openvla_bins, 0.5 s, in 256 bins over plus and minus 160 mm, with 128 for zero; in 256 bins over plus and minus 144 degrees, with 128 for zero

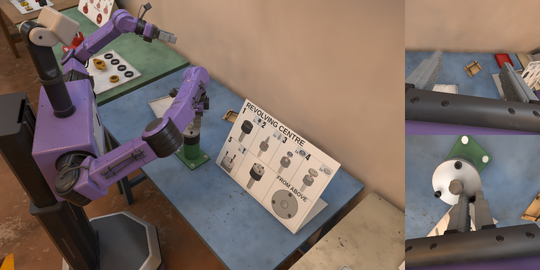R -21 -49 1321, 1 70 71, 2 -71 70, 14. L -130 -413 1439, 92 24 31, 19 40 -90, 94. Base. Camera 1883, -1 -70 -71

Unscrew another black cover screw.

125 126 130 129 168 169 37 128 128 128 128 128 128 255 128 128 128
